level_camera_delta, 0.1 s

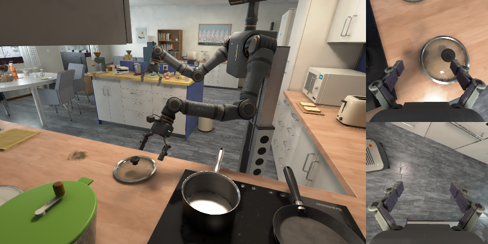R -226 287 1311, -23 95 -21, -97 -22 7, 106. L -126 430 641, -40 77 -50, -78 0 63, 106. Camera 1428, 1 40 92, 100 -3 0

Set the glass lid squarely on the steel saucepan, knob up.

R500500500500500500501 L467504511
